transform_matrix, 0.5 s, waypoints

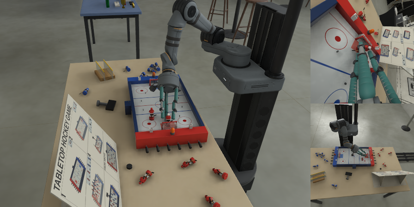R 490 269 67, 19 81 -56, -5 58 82, 39. Base. Camera 723 1150 739, -16 -82 -55, -98 19 1
matrix: -0.980 -0.051 0.191 0.490 0.128 0.576 0.807 0.269 -0.151 0.816 -0.559 0.067; gripper: 0.039
base: 0.000 0.000 0.000

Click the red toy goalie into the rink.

matrix: -0.981 -0.048 0.186 0.481 0.126 0.570 0.812 0.250 -0.145 0.820 -0.553 0.092; gripper: 0.036
